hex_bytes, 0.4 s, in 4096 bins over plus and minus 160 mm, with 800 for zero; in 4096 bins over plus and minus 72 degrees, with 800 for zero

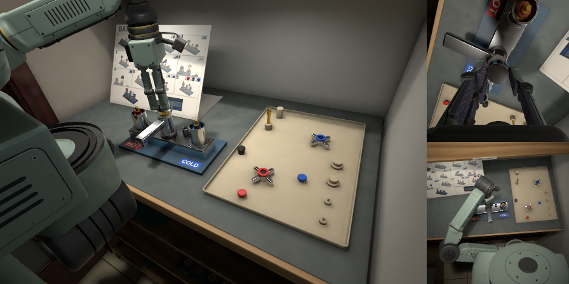R -155 250 542, 0 100 0, 5 0 100, 34. Base. Camera 403, -5 59 81, 100 9 0

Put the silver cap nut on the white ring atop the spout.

800801898800800800C92800800800
